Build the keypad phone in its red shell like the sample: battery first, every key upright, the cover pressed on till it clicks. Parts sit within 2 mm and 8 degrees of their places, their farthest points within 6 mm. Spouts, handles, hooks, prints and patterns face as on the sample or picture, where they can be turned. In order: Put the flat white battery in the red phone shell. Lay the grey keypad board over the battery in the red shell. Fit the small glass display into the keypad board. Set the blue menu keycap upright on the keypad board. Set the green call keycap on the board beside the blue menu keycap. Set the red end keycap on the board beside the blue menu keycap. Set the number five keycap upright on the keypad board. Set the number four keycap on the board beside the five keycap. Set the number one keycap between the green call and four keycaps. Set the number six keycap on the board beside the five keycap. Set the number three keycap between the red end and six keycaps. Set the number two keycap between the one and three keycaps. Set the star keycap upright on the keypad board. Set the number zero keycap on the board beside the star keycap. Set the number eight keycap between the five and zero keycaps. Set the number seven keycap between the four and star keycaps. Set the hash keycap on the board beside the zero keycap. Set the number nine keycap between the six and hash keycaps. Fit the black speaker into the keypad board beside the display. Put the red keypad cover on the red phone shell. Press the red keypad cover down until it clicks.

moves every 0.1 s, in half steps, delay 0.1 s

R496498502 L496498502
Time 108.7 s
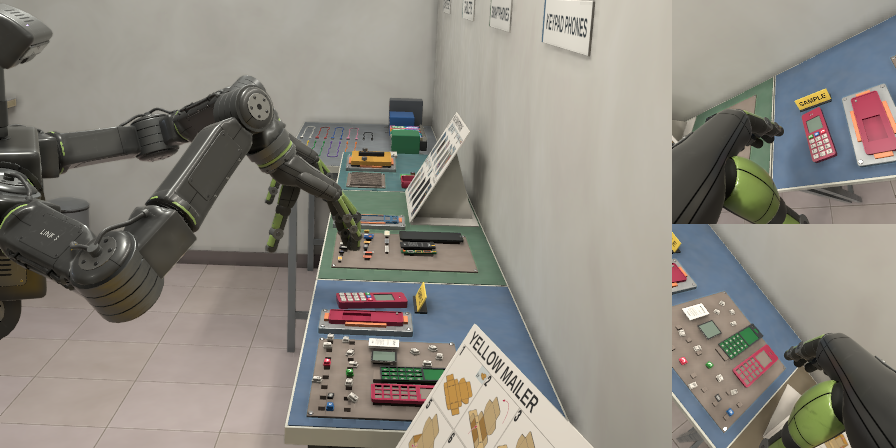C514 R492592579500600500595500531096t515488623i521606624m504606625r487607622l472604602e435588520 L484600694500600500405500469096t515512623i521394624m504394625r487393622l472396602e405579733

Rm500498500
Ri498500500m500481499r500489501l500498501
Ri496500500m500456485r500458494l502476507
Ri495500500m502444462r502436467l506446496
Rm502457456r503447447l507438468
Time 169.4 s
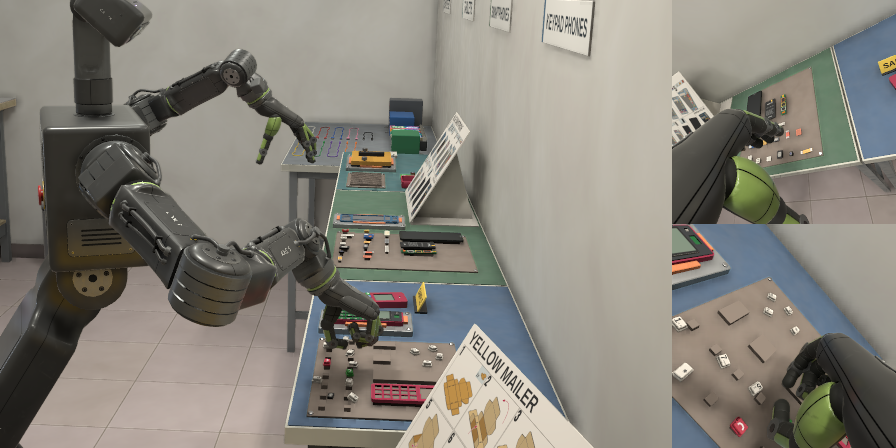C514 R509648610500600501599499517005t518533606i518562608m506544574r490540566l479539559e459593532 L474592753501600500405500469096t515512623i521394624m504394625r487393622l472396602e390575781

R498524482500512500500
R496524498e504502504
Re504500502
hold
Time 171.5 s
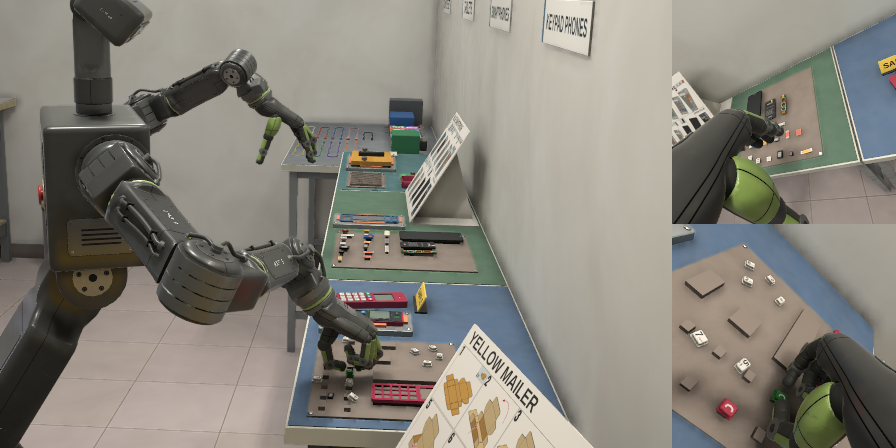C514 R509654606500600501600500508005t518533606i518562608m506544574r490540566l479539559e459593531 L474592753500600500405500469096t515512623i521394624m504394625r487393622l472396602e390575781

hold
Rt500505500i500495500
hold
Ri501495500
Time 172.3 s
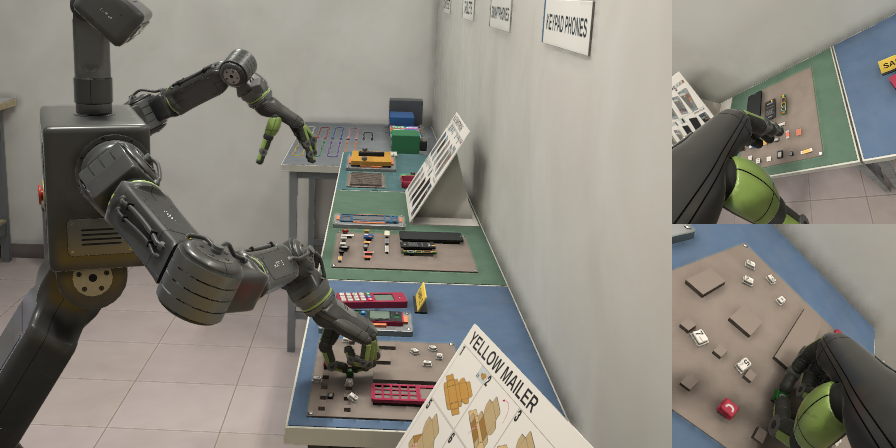C514 R509655606500600501600500508000t517535606i519556608m506544574r490540566l479539559e458593531 L474592753500600500405500469096t515512623i521394624m504394625r487393622l472396602e390575781

Rt501503499i501496498
Rm500500497r500500497
Rm500500497r500500497l500500498
Rt500504498m500500497l500500498
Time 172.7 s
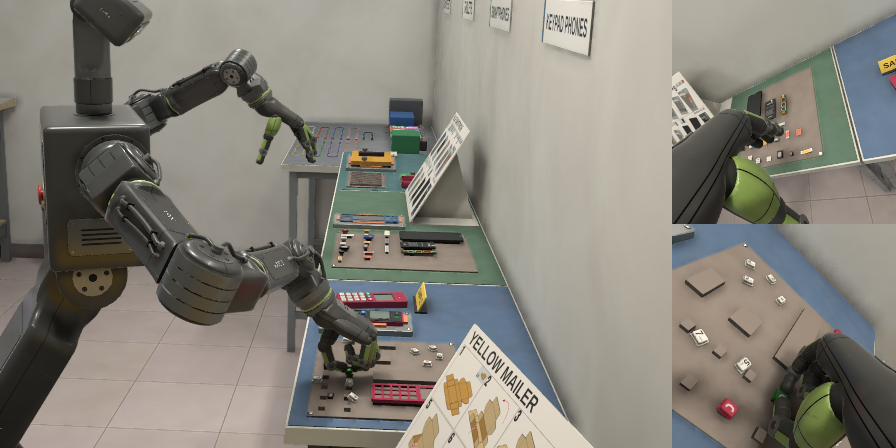C514 R509655606500600501600500508000t518535606i519555607m506544571r490540563l479539557e458593531 L474592753500600500405500469096t515512623i521394624m504394625r487393622l472396602e390575781

Rm500500497r500500497l500500498
R498492500m500500497r500500497l501501498
R498482500
R500466500m500500497r500501498l500501498
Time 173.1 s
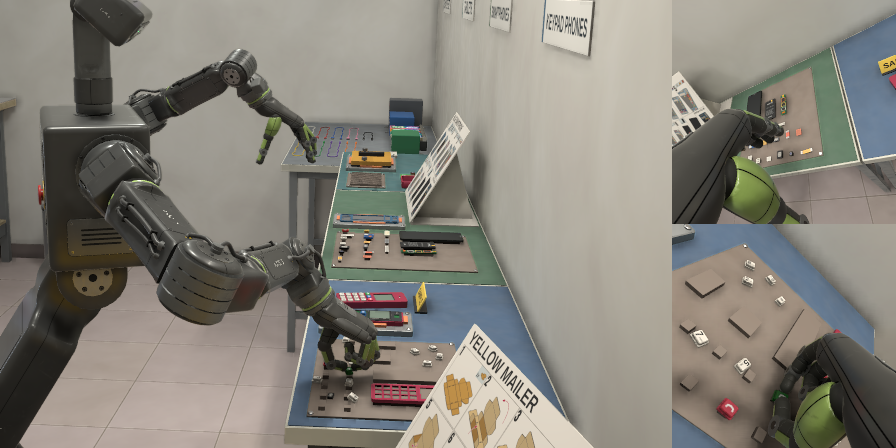C514 R509654606500600501600500508000t518535606i519555607m506544567r490540560l479540554e458593531 L474592753500600500405500469096t515512623i521394624m504394625r487393622l472396602e390575781

R500456502
R500462514500502500500
R502474534500504500500m500501499r500501499l500501500
R505488566500504500500
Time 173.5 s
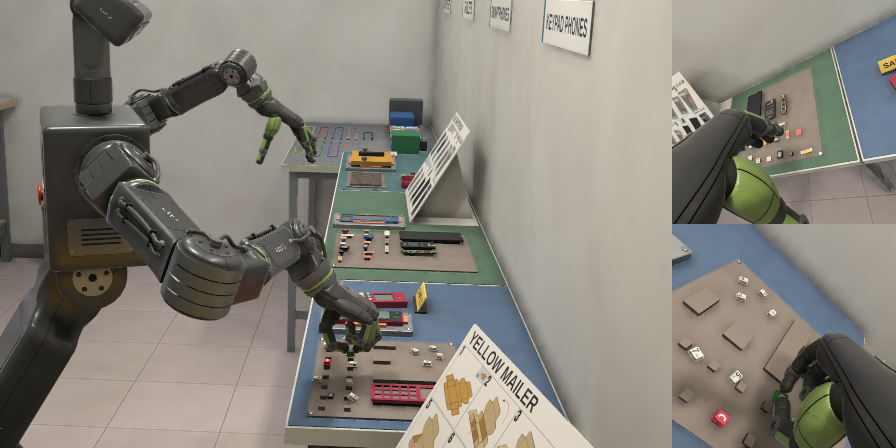C514 R510646608500600501600500507000t518535606i519555608m506544565r490541558l479541552e459592532 L474592753500600500405500469096t515512623i521394624m504394625r487393622l472396602e390575781

R509496594500506500500
R509498608500508500500e577566607
R508498612498508500500
R508498612500508498500
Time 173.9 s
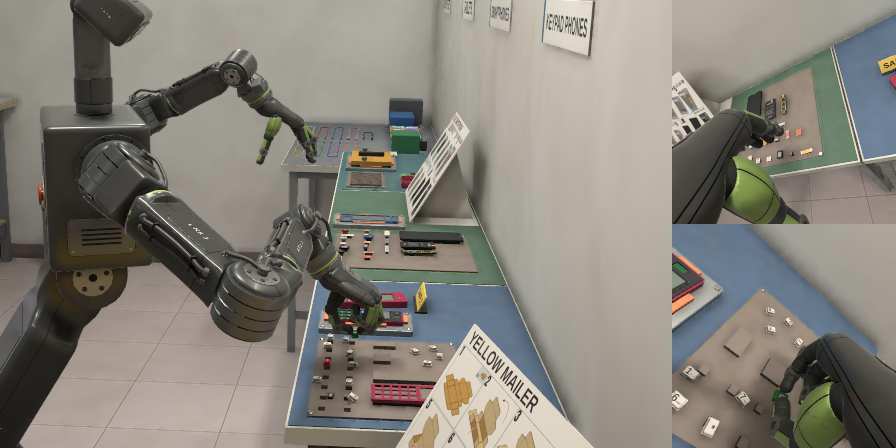C514 R512646628500600501600500503000t518535606i519555608m506545564r490542558l478541552e473605548 L475592753500600500405500469096t515512623i521394624m504394625r487393622l472396602e390575781

R510498612500508498500
R510498612500508500500
R510496610500508500500e534512622
R510498610500508498500e526504620
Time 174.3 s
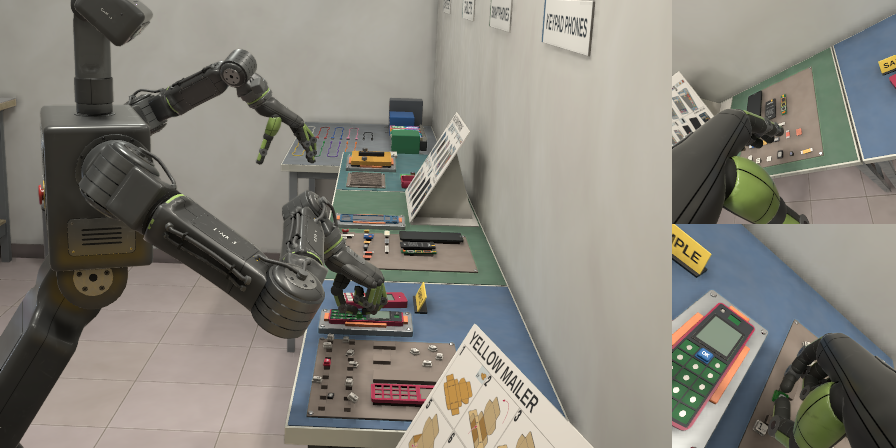C514 R514646652500600501600500496000t518535606i519555608m506545564r490542558l478541552e484613574 L474592754500600500405500469096t515512623i521394624m504394625r487393622l472396602e390575781

R509498606502508498500e516500614
R505502584502506500500
R505504558502504498500
R502516528500502498500
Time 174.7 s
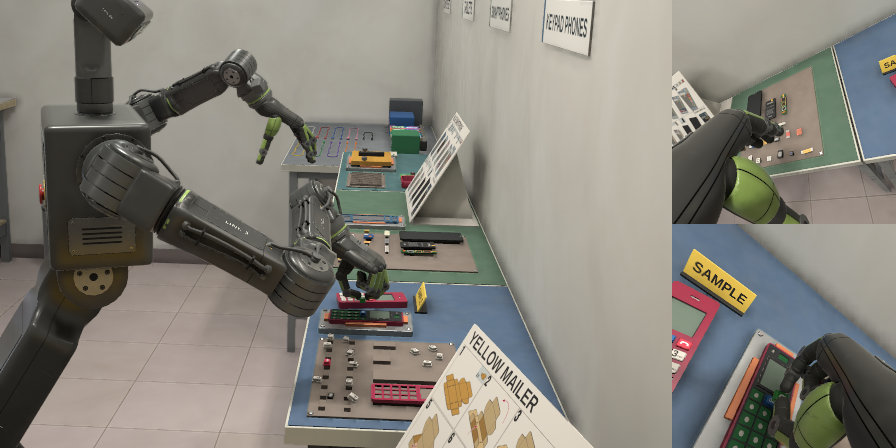C514 R517646673500600501600500491000t518535606i519555608m506545564r490542558l478541552e488614598 L474592754500600500405500469096t515512623i521394624m504394625r487393622l472396602e389575781

R500524508
R500518498
R498506498502500500500
hold
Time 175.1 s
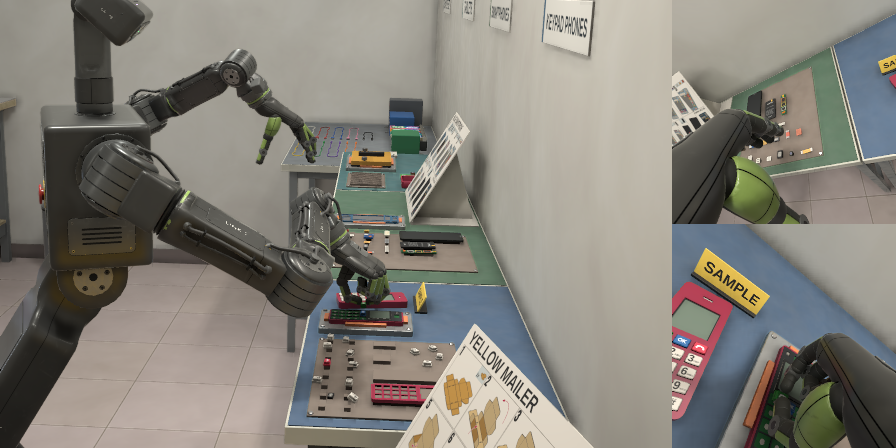C514 R517650676501600501600500490000t518535606i519555608m506545564r490542558l478541552e487615602 L474592754500600500405500469096t515512623i521394624m504394625r487393622l472396602e390575781

hold
hold
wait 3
R500498496
R500498494
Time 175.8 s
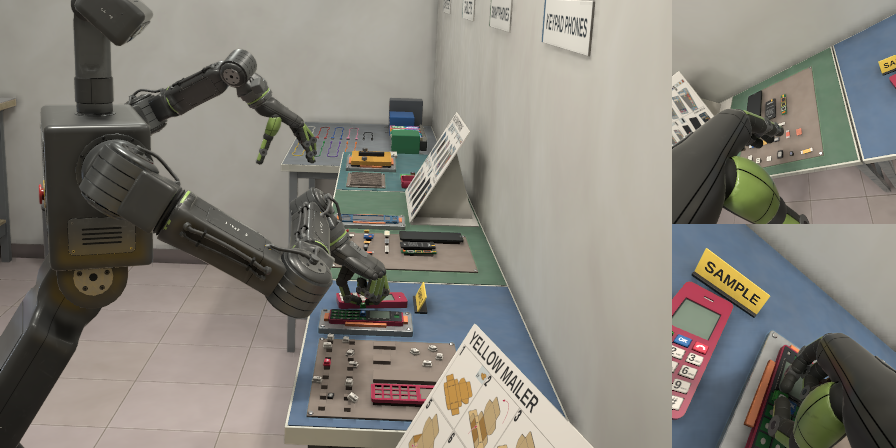C514 R517650676500600501600500490000t518535606i519555608m506545564r490542558l478541552e487615602 L474592754500600500405500469096t515512623i521394624m504394625r487393622l472396602e389575781

hold
hold
hold
R498502498504502502500
R500506496508504504500
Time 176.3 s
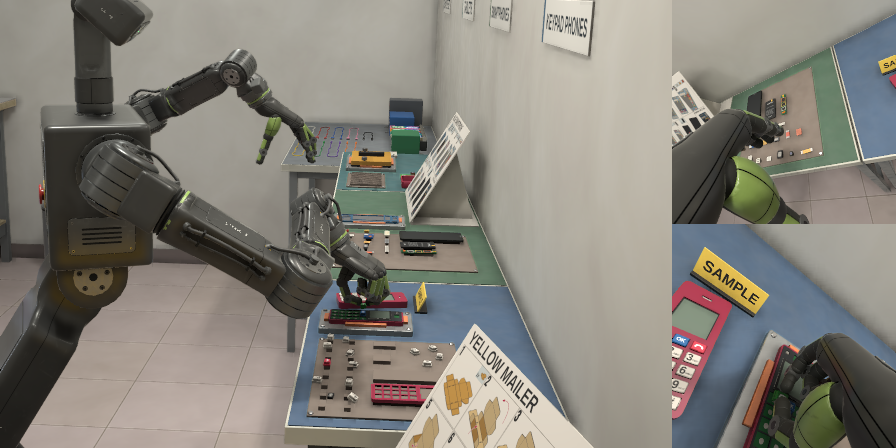C514 R517650676500600502600500490000t518535606i519555608m506545564r490542558l478541552e487615601 L474592754500600500405500469096t515512623i521394624m504394625r487393622l472396602e389575781

R500508496510504506500
R500508496510504504500
R500506496508502502500
Ri500498499r500501500
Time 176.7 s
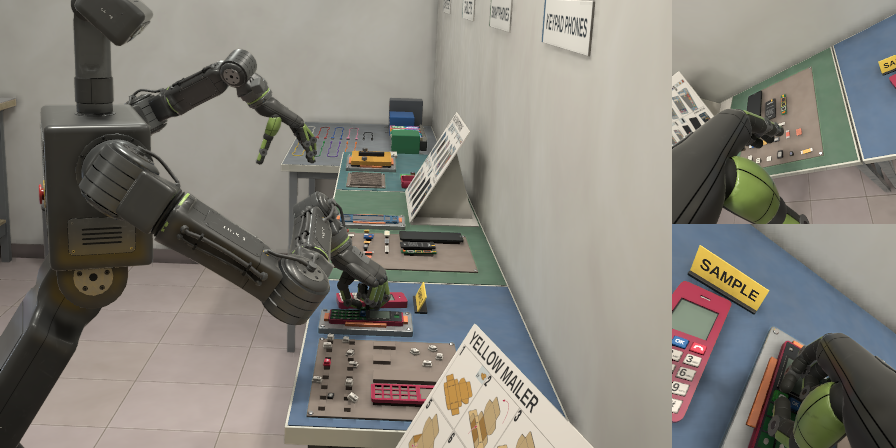C514 R517652675497600508599504487000t518535606i519555608m506545564r490542558l478541552e486617599 L474592754500600500405500469096t515512623i521394624m504394625r487393622l472396602e389575781

Rt500501500i500499500r500501500
Rt500499500i500501500r500499500
Rt500496501i500503500r500499500
hold
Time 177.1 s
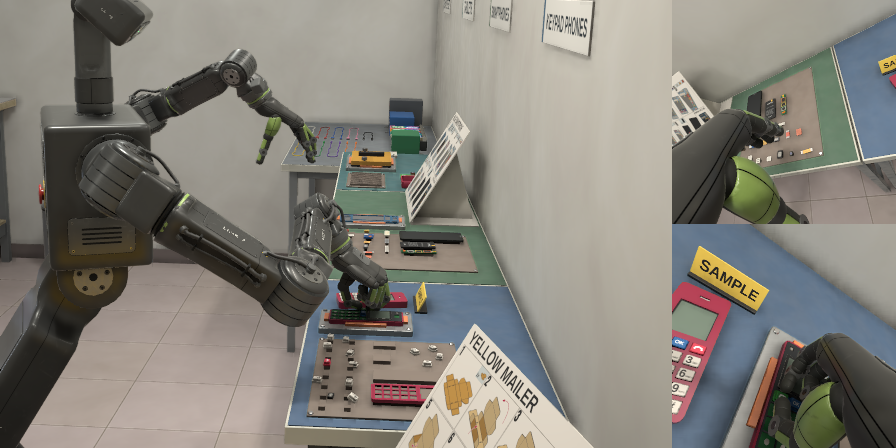C514 R517652676497600509599504488001t518535606i519556608m506545564r490542558l478541552e485618599 L474592754501600500405500469096t515512623i521394624m504394625r487393622l472396602e389575781

Rt500499500i499504500m500499504r500500502l500499502
Rm500499507r500499504l500498504
Rm500499507l500500503
Ri500501500m500500506l500500503
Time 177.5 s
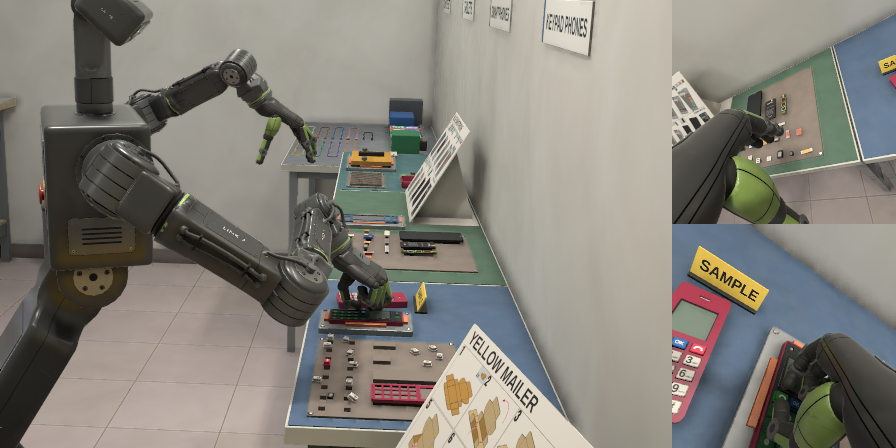C514 R517652676497600509599504488004t518533606i518560608m506543569r491541561l478540555e485618599 L474592754500600500405500469096t515512623i521394624m504394625r487393622l472396602e389575781

Rm500500502r500500502l500500502
Rm500500502
R498496498i500501500m500500502r500500502l500500501
R498482498r500500502l500500501
R498470496
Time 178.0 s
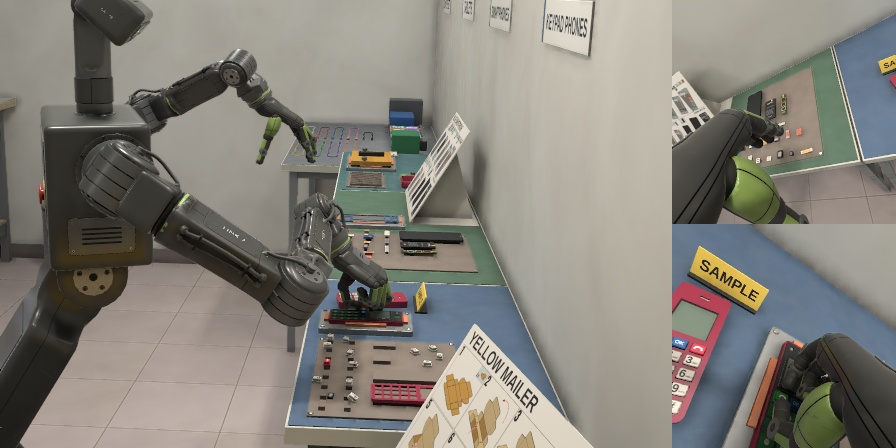C514 R517652676497600509599504488004t518533606i518561608m507543573r491540563l478540558e485618599 L474592754500600500405500469096t515512623i521394624m504394625r487393622l472396602e389575781

R494474482498500500500r500500502l501499502
R487486462494500500500
R481494432490502500500e503494454
R473498404486502500500e499494432
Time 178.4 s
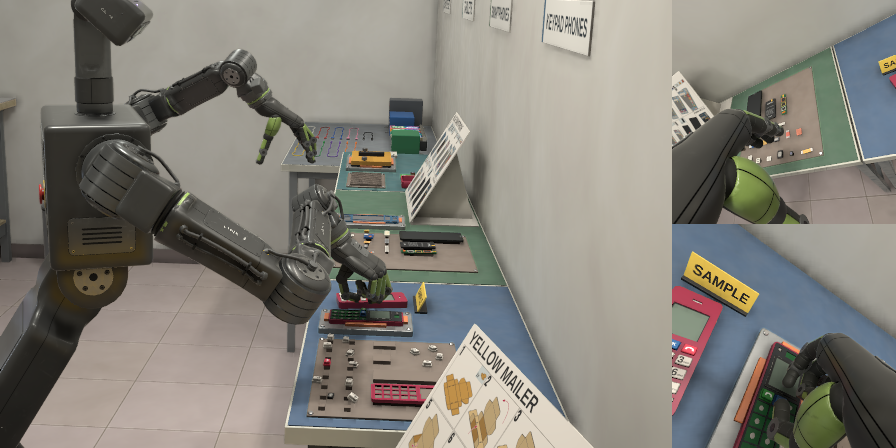C514 R516648672497600507599504487004t518533606i518562608m507543574r491540565l479539559e486616597 L474592754500600500405500469096t515512623i521394624m504394625r487393622l472396602e389575781

R468498388484502500500e493494420
R466498384484502500500
R466498384482502500500
R466500386482502500500
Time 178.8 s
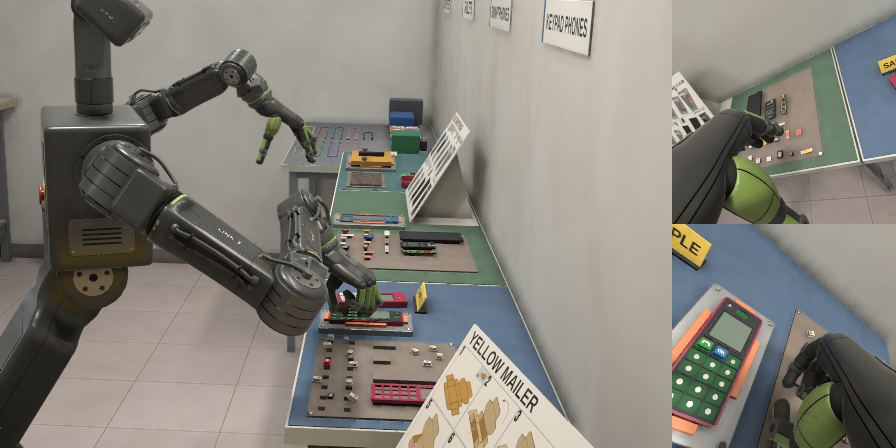C514 R510648650498600497599502486004t518533606i518562608m507543574r491540566l479539560e485615580 L474592753501600500405500469096t515512623i521394624m504394625r487393622l472396602e390575781

R466500384482502500500
R466500388482500500500e471474412
R473502406486500500500e471472426
R479506430490502500500e475480446
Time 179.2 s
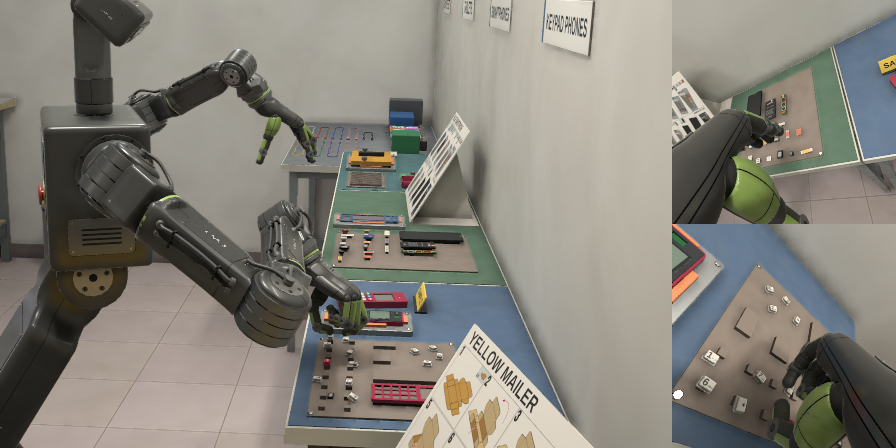C514 R503648625498599484599499485004t518533606i518562608m507543574r491540566l479539560e479612561 L474592754501600500405500469096t515512623i521394624m504394625r487393622l472396602e389575781

R487518462494502500500
R496526486496500500500
R500518498
hold
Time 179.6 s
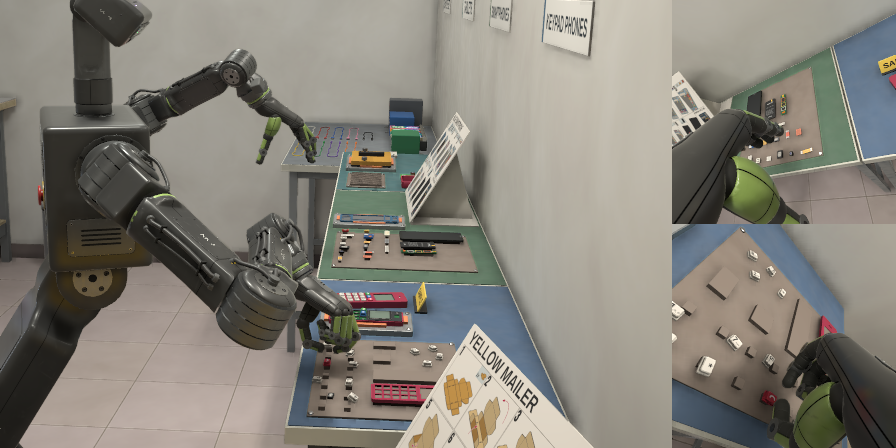C514 R500651615498598479599498484004t518533606i518562608m507543574r491540566l479539560e474610553 L474592753500600500405500469096t515512623i521394624m504394625r487393622l472396602e390575781

R498500500
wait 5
R498498500
hold
hold
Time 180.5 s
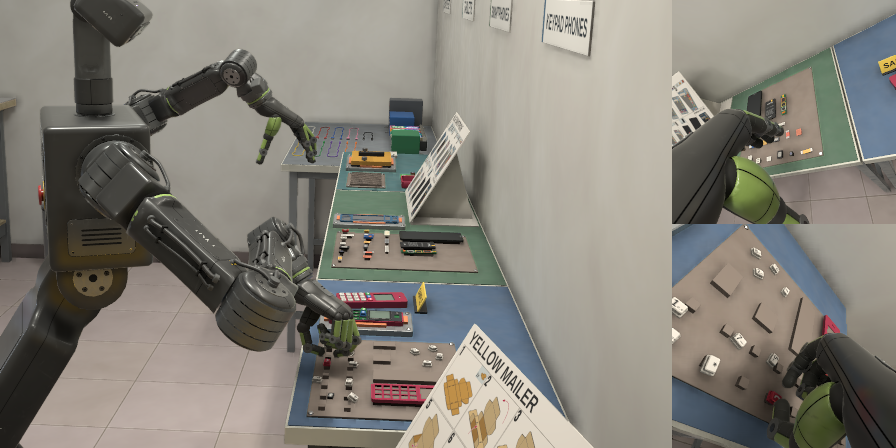C514 R500653616498598479599499484004t518533606i518562608m507543574r491540566l479539560e474610553 L474592754500600500405500469096t515512623i521394624m504394625r487393622l472396602e390575781

hold
R498502500
R498508500
R498510498
R500508498
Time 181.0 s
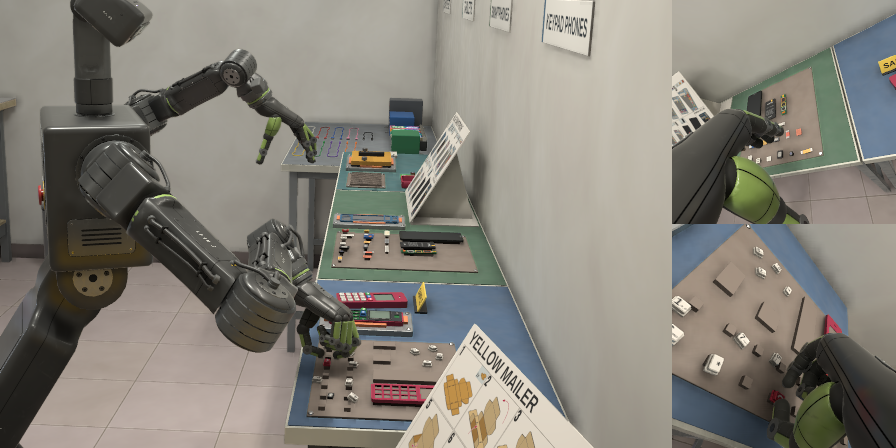C514 R500654616498598479599499484004t518533606i518562608m507543574r491540566l479539560e474611553 L474592754500600500405500469096t515512623i521394624m504394625r487393622l472396602e390575781

R500504498
hold
hold
Rt500505500i500495500
hold
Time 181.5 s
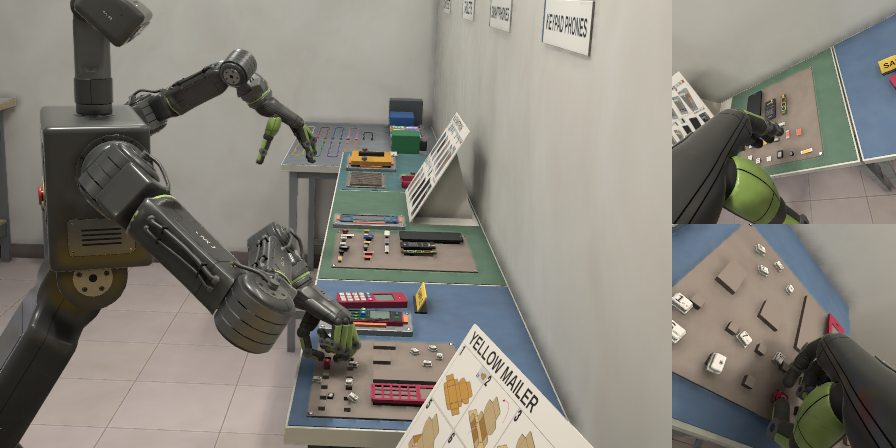C514 R500655616498598479599499484004t518533606i518562608m507543574r491540566l479539560e474611553 L474592754500600500405500469096t515512623i521394624m504394625r487393622l472396602e390575781

Rt500504500i500495500
Ri501495500
Rt500498499i500498499
Rt501500498i501497498m500500498r499500498l500500498
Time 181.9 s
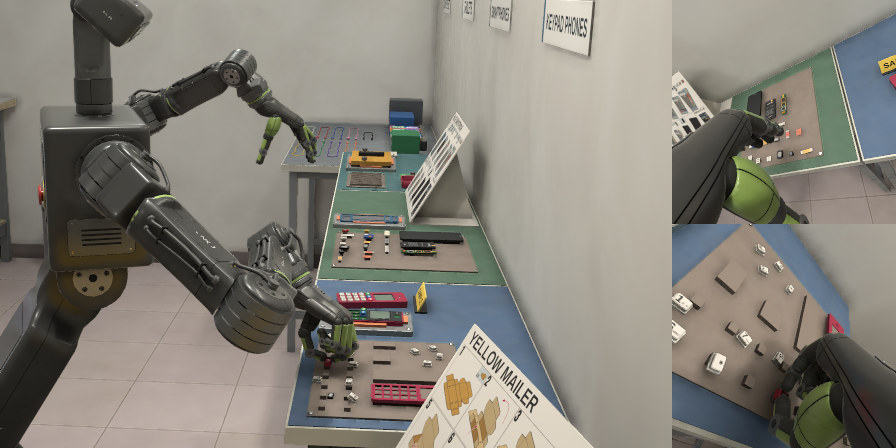C514 R500655616498598479599499484000t517536607i519557609m507543574r491540566l479539560e474611553 L474592754500600500405500469096t515512623i521394624m504394625r487393622l472396602e390575781

R498500498t501502497m500500497r500500497
Rt501504498i501497498m500500497l501500497
Rt500504499i500497499m500500497r500500497
Rm500500497r500500497l501500498
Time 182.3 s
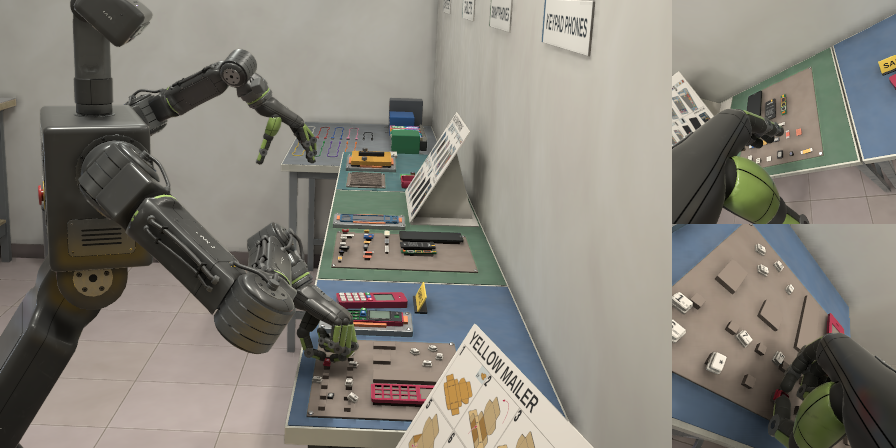C514 R500655616498598479599499484000t518535606i519556608m507543571r490540563l479539557e474611553 L474592754500600500405500469096t515512623i521394624m504394625r487393622l472396602e390575781

Rm500500497l500500498
R498496500m500500497r500500497l500500498
R498490500i501496498m500500497l500500498
R500480498
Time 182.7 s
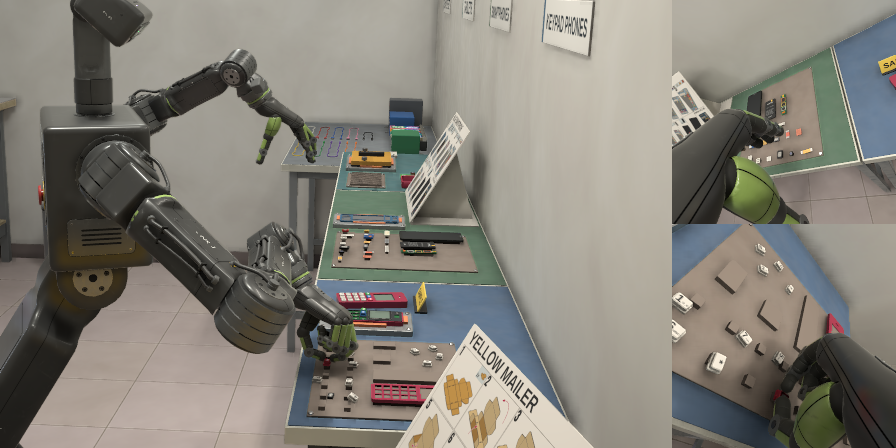C514 R500655616498598479599499484000t518536606i519556608m507544568r491540560l479539555e474611553 L474592754500600500405500469096t515512623i521394624m504394625r487393622l472396602e390575781

R500464498m500501498r499501499l500501498
R500454502e514482506
R506464524e532474526
R515478548500498500500t500504498m500500499r500501499l500501499e547472547
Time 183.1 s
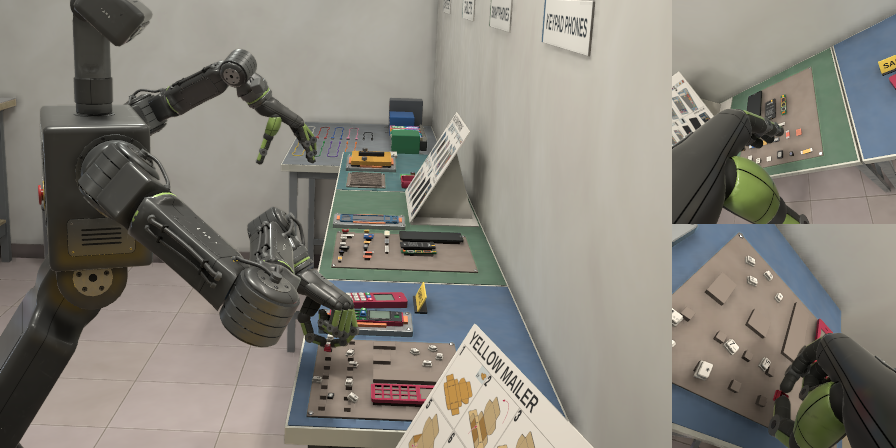C514 R500647616498598479599498484000t518535606i519556608m507544565r490540558l479540553e476609554 L474592753501600500405500469096t515512623i521394624m504394625r487393622l472396602e390575781

R525490578e557478577
R533496602500496500500e557484599
R536498614e556470609
R536498616502496500500e552448611
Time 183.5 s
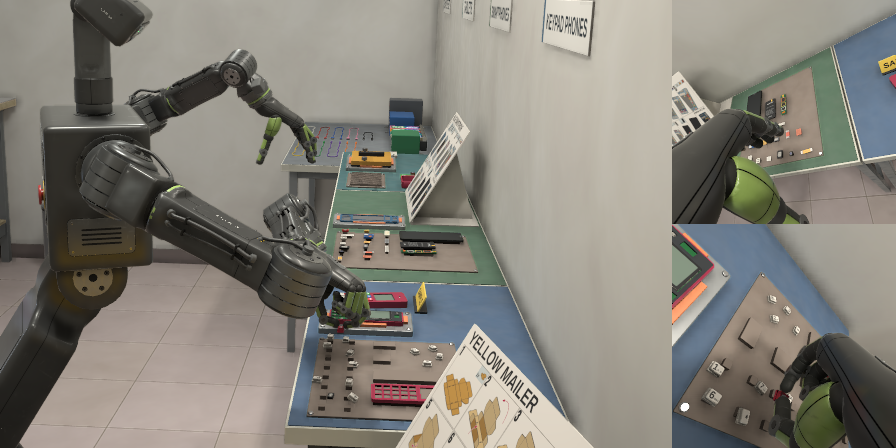C514 R506646635498598478599499486000t517535606i519556608m507544565r490541558l478541552e487604569 L474592754500600500405500469096t515512623i521394624m504394625r487393622l472396602e390575781

R536496614502496498500e544432609
R533496608500496498500e526454610
R529496592500496500500e509480590
R521504570502496500500e501496566
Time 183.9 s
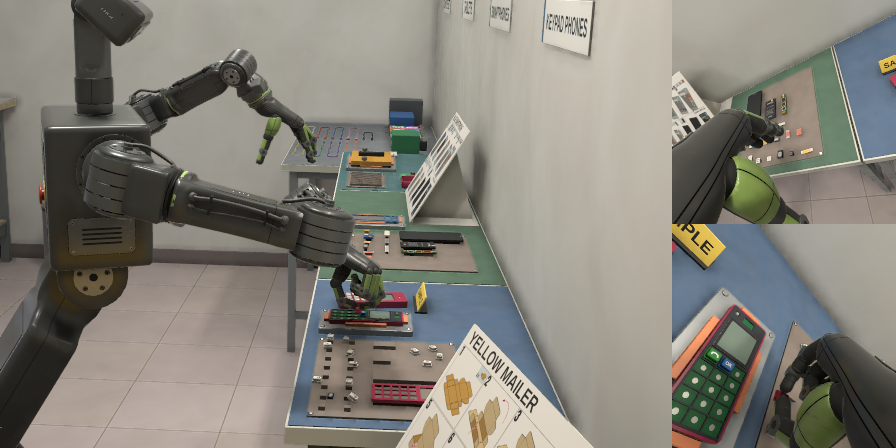C514 R514646659499598478599499489000t517535606i519556608m507544565r490541558l478541552e496593594 L474592754501600500405500469096t515512623i521394624m504394625r487393622l472396602e389575781

R513516538e497510536
R504526512e496514512
R500518498e496514504
R498506496e498508500
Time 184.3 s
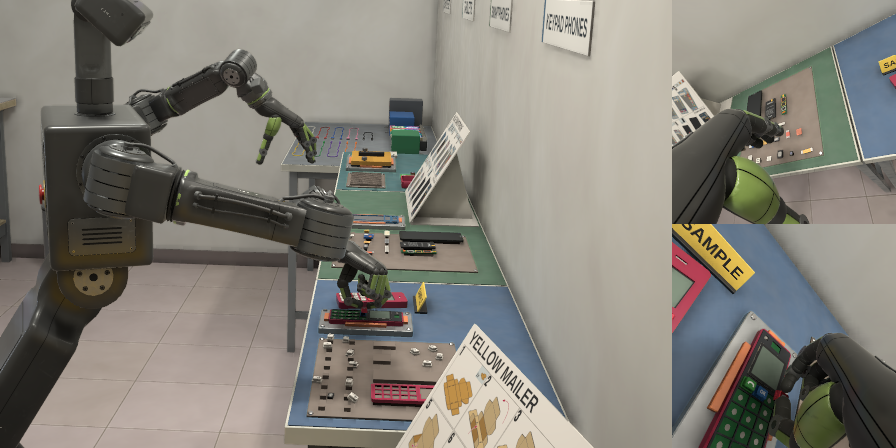C514 R517650667499598479599499490000t517535606i519556608m507544565r490541558l478541552e495594603 L474592754500600500405500469096t515512623i521394624m504394625r487393622l472396602e390575781

hold
R498498498
hold
hold
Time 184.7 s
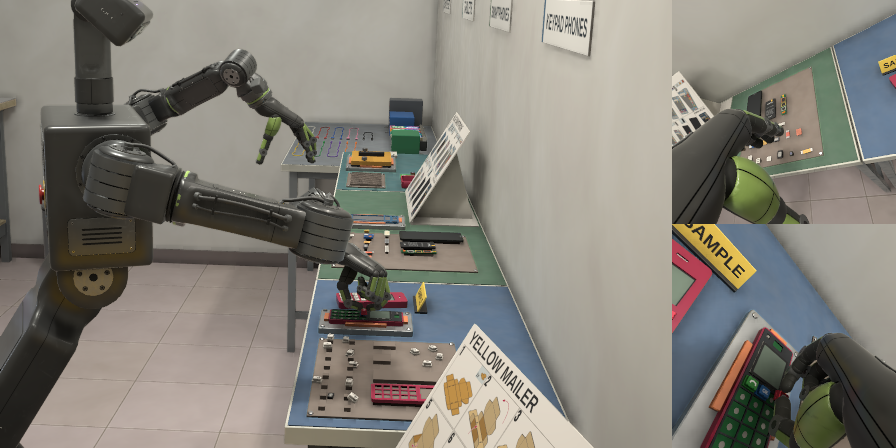C514 R517650667499598479600499490000t517535606i519556608m507544565r490541558l478541552e495594603 L474592754501600500405500469096t515512623i521394624m504394625r487393622l472396602e389575781

hold
hold
hold
R498498496
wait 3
R498500496
R498504498502500498500
R498508498506498496500
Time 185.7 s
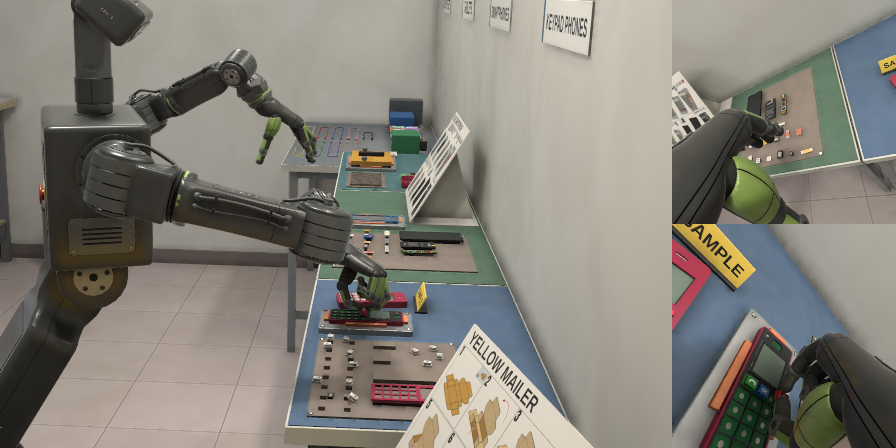C514 R517650666499598479599498490000t517535606i519556608m507544565r490541558l478541552e495595603 L474592754500600500405500469096t515512623i521394624m504394625r487393622l472396602e390575781

R498510498508498496500
R498508498t501504498r500501500
R498504498504500498500
R498502498
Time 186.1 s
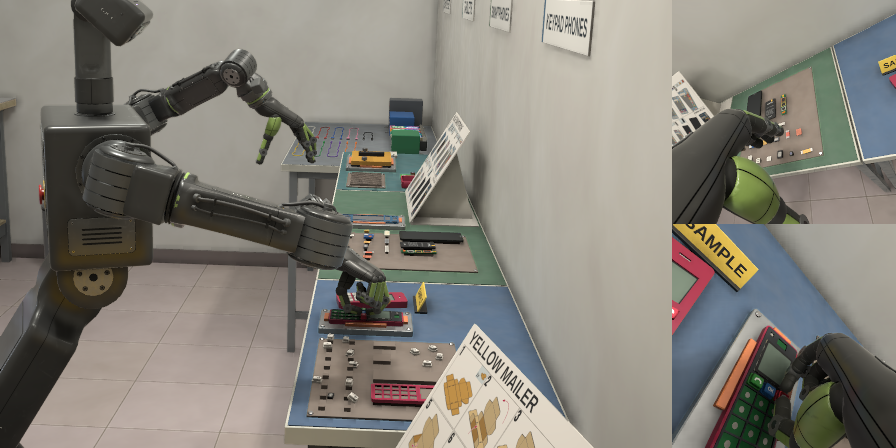C514 R517652667502598483600497491000t518535606i519556608m507544565r490542558l478541552e495596601 L474592754500600500405500469096t515512623i521394624m504394625r487393622l472396602e390575781

Rt501503499i500497499
Rt500501500i500499500
Rt500499500i500501500
Rt500496501i500503500
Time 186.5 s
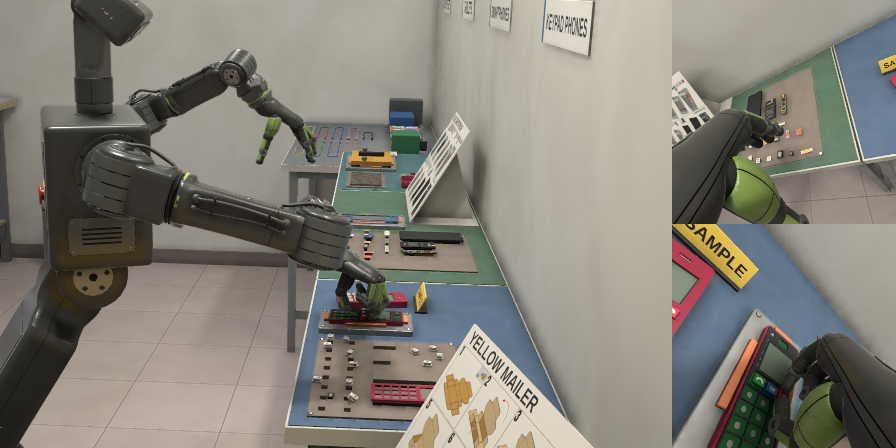C514 R517653667502599484600496491000t518535606i519556608m507544565r490542558l478541552e495596601 L474592754500600500405500469096t515512623i521394624m504394625r487393622l472396602e389575781

hold
Rt500499500i500504500m500500502r500499502l500500502
Rm500499504
hold
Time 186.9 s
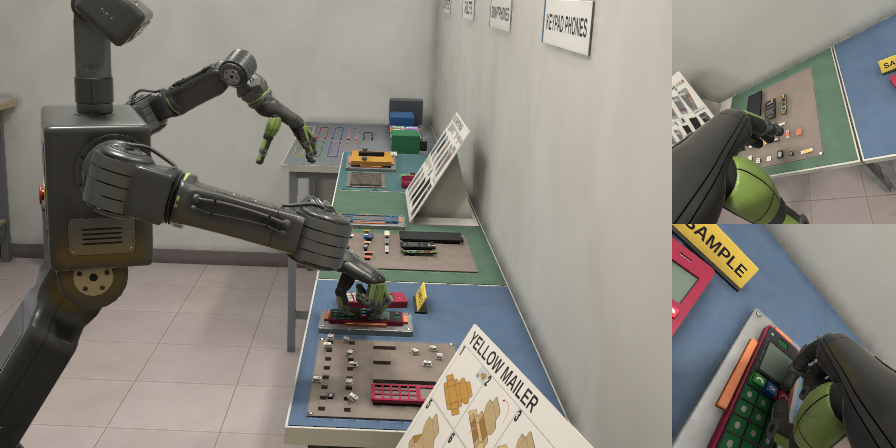C514 R517653667502599484600496491004t518533607i519559608m507544565r490541559l478541553e495597601 L474592754500600500405500469096t515512623i521394624m504394625r487393622l472396602e390575781

Rr500500502
Rl500499501
Rm500500501
Rr500500501
Rm500500503r500500502l500500502
R498494498t500497500i499503500m500500504
R498482498r500500502
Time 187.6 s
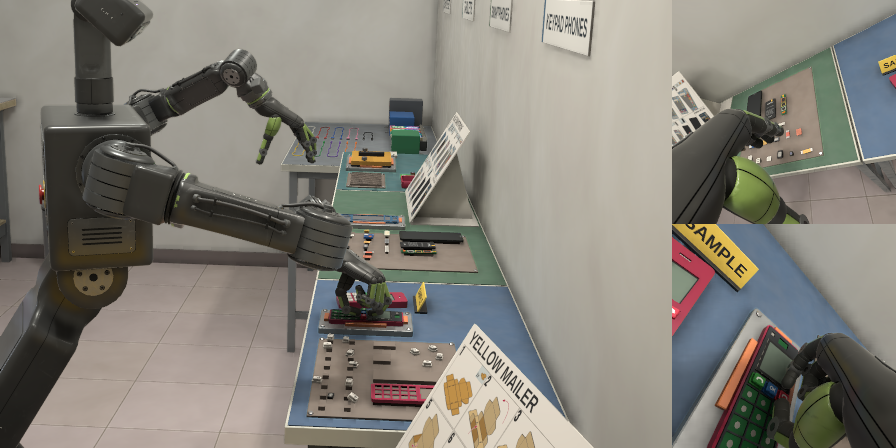C514 R517653667502599484600496491003t518533606i519561608m507543570r490541562l478540555e495597601 L474592754500600500405500469096t515512623i521394624m504394625r487393622l472396602e390575781

R498470494m500500503r500500502l501500502
R498474480502502500500r500500502
R495486458504506502500r500500502
R491494424508510502500l500500501e497498428
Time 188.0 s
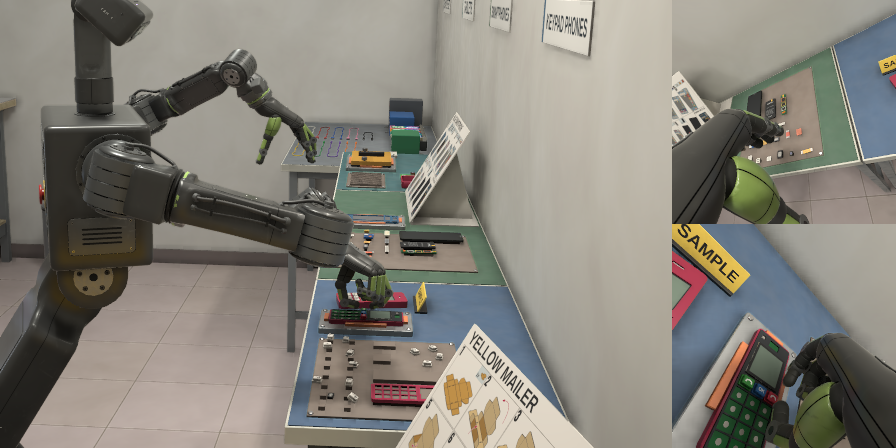C514 R516649665502599484599496490007t518531606i518564608m507543574r490541564l478540558e495595599 L474592754500600500405500469096t515512623i521394624m504394625r487393622l472396602e389575781

R489498394510514500500r500499501l500499501e491496396
R486498376512516500500r500499501e480492378
R484498374514516502500
R484498376514516502500l500500501
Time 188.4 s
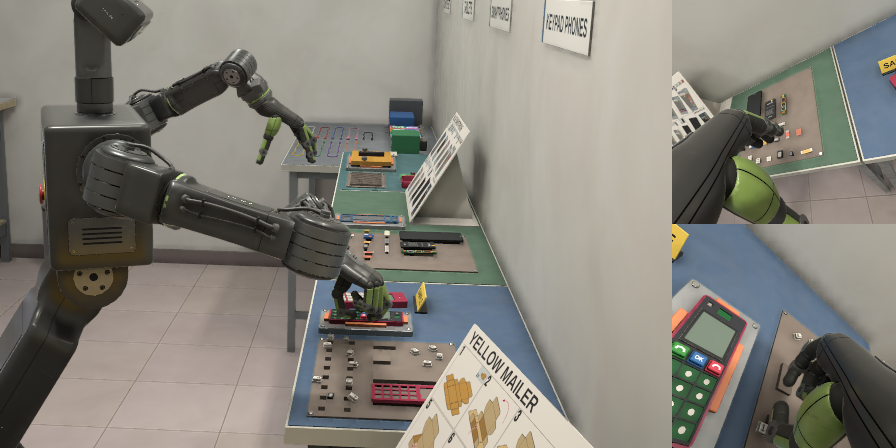C514 R514648646501600491598498481008t518531606i518564608m507543574r490540566l478539559e493594578 L474592754500600500405500469096t515512623i521394624m504394625r487393622l472396602e390575781

R486502384512516500500
R489510408508512500500
R491520438506508500500
R496528470
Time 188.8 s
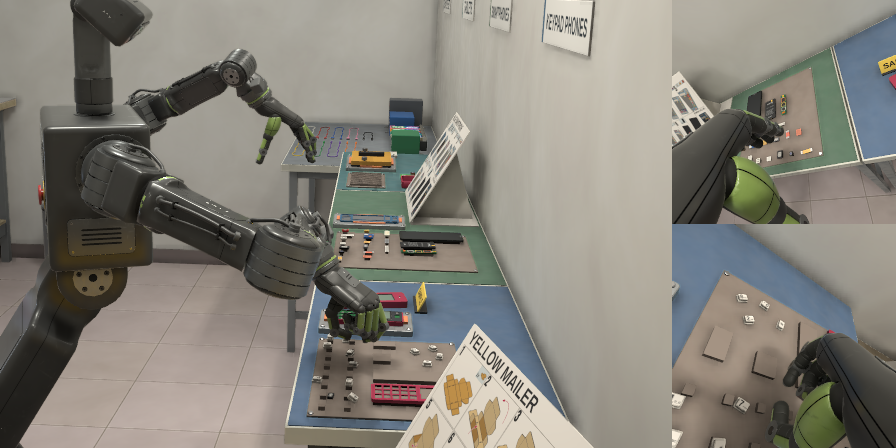C514 R511649622500600500595500470008t518531606i518564608m507543574r490540566l478539560e482592553 L474592753501600500405500469096t515512623i521394624m504394625r487393622l472396602e389575781

R498528490500502500500
R498516498
R498506500
Re504494504
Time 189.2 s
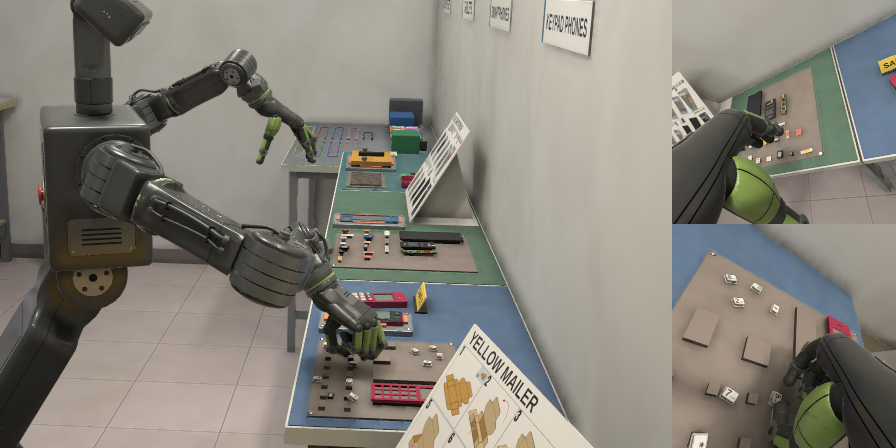C514 R511654618500600502595501468008t518531606i518564608m507543574r490540566l478539560e479594550 L474592754500600500405500469096t515512623i521394624m504394625r487393622l472396602e390575781

hold
hold
hold
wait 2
R500496500
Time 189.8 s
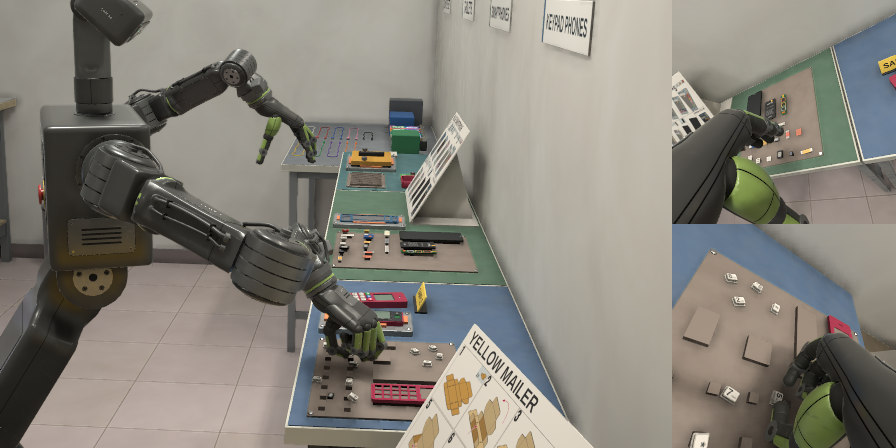C514 R511655618500600501595501468008t518531606i518564608m507543574r490540566l478539560e480593550 L474592754500600500405500469096t515512623i521394624m504394625r487393622l472396602e389575781

hold
hold
R498498500
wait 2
R498504498
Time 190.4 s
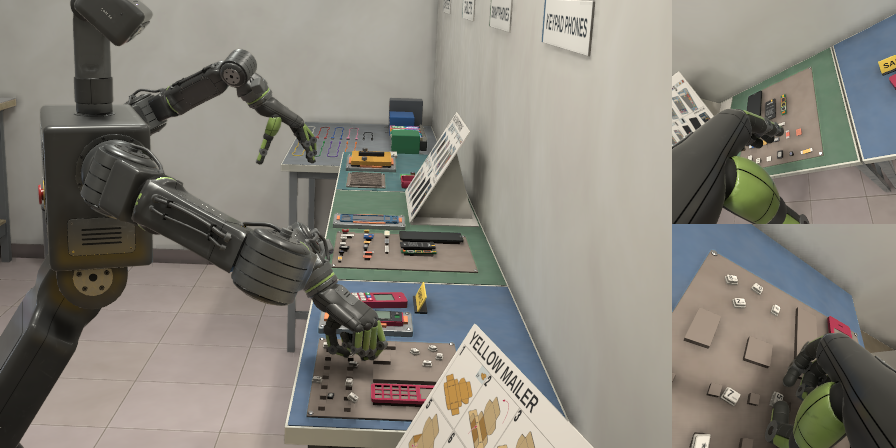C514 R511654619500600501595501468008t518531606i518564608m507543574r490540566l478539560e480593551 L474592754500600500405500469096t515512623i521394624m504394625r487393622l472396602e389575781

R498508498
R498510500
R496508500
R496506498
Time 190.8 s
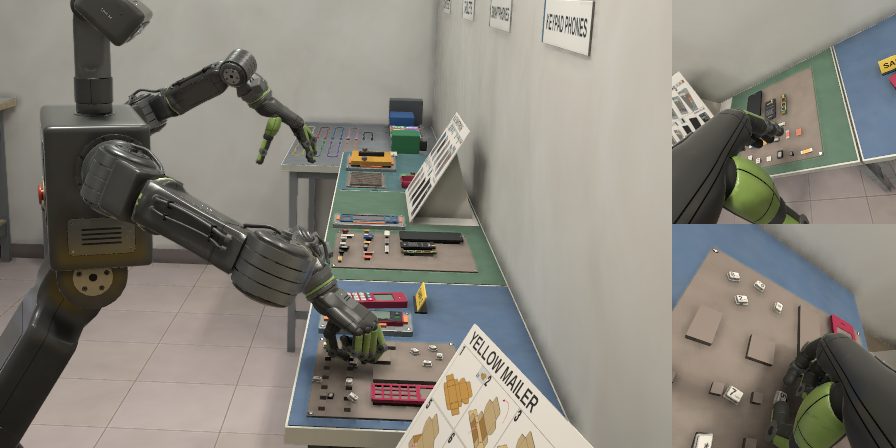C514 R511656619500600502595501468008t518531606i518564608m507543574r490540566l478539560e480594551 L474592753500600500405500469096t515512623i521394624m504394625r487393622l472396602e389575781

R498502498
hold
Rt500505500i501494500
hold
hold
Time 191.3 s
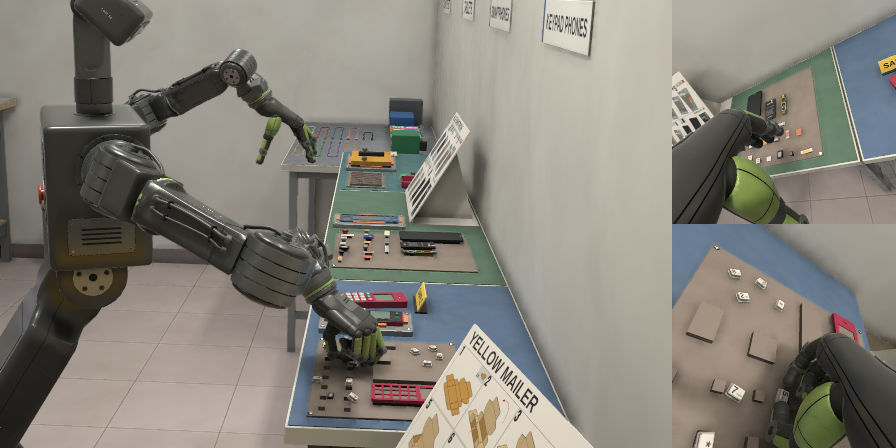C514 R511657619500600502595501468007t518531606i518563608m507543574r490540566l478539560e480594551 L474592753500600500405500469096t515512623i521394624m504394625r487393622l472396602e389575781

Ri501494499
Rt500499499i500498498l501500499
Rt500501498i500496497m500500497r500500497l501500498
Rl501500497
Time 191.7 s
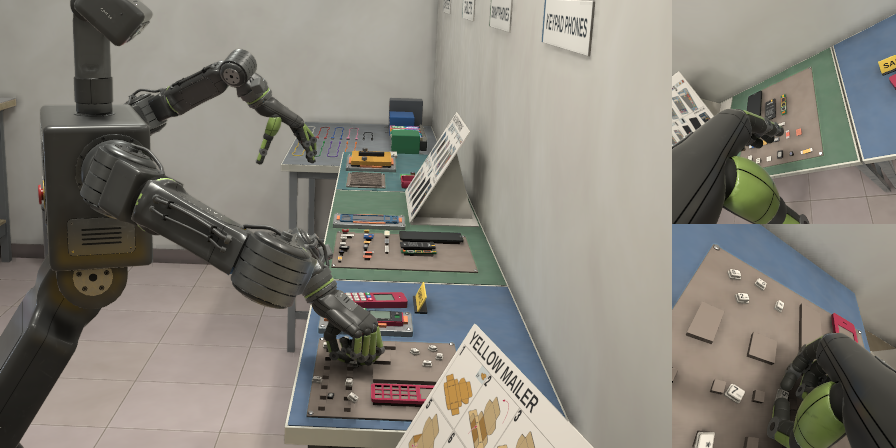C514 R511657619500600502595501468002t518534607i519558609m507543574r490540566l478539560e480594551 L474592754500600500405500469096t515512623i521394624m504394625r487393622l472396602e389575781

Rt500504498i500496499m500500497r500500497
Rm500500497r500500497l500500498
Rm500500497r500500497l500500498
Ri501496498m500500497r500500497l500500498
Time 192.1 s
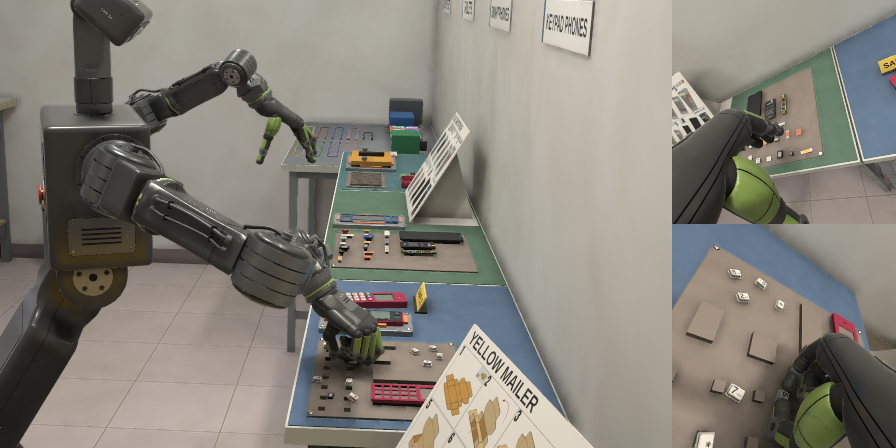C514 R511657619500600501595501468002t518534606i518558608m507543571r490540563l479539557e480594551 L474592754500600500405500469096t515512623i521394624m504394625r487393622l472396602e389575781

R498498500m500500497r500500497l500501498
R498492500
R498486498m500500497r500501498l500501498
R498470498
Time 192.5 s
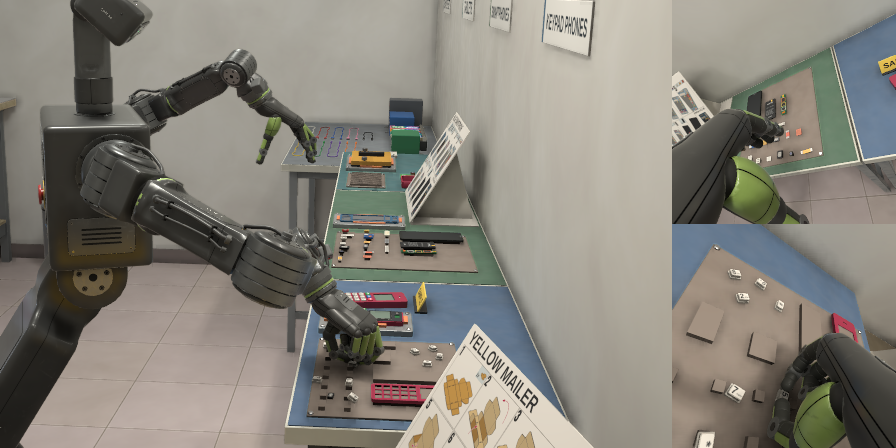C514 R511656619500600501595501468002t518534606i519558608m507543567r490540559l479540554e480594551 L474592753500600500405500469096t515512623i521394624m504394625r487393622l472396602e389575781

R498456500
R500454504500496500500m500501499r499501499
R498462512500486500500
R499476536500464500500
